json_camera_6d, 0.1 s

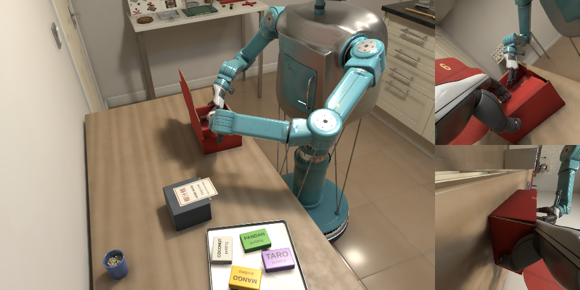R -58 -118 1351, -72 64 26, 25 59 -77, 14, tips 15 32 124, 21 61 125, 4 61 125. L -5 -40 1179, -4 57 82, 31 78 -54, 48, tips 15 -15 124, 21 -78 125, 4 -78 125. Base. Camera 769, -6 -78 -62
{"right": {"position": [-0.058, -0.118, 1.351], "rotation": [0.646, 0.491, 0.585, 0.247, 0.590, -0.768], "gripper": 0.014, "thumb": [0.015, 0.032, 0.124], "index": [0.021, 0.061, 0.125], "middle": [0.004, 0.061, 0.125]}, "left": {"position": [-0.005, -0.040, 1.179], "rotation": [0.949, -0.236, 0.207, 0.312, 0.784, -0.537], "gripper": 0.048, "thumb": [0.015, -0.015, 0.124], "index": [0.021, -0.078, 0.125], "middle": [0.004, -0.078, 0.125]}, "base": [0.000, 0.000, 0.000]}

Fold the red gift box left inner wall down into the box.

{"right": {"position": [-0.059, -0.111, 1.358], "rotation": [0.622, 0.509, 0.595, 0.246, 0.594, -0.766], "gripper": 0.012, "thumb": [0.015, 0.034, 0.124], "index": [0.021, 0.061, 0.126], "middle": [0.004, 0.061, 0.125]}, "left": {"position": [-0.005, -0.032, 1.186], "rotation": [0.950, -0.235, 0.207, 0.313, 0.690, -0.653], "gripper": 0.039, "thumb": [0.016, -0.022, 0.124], "index": [0.021, -0.075, 0.125], "middle": [0.004, -0.075, 0.125]}, "base": [0.000, 0.000, 0.000]}
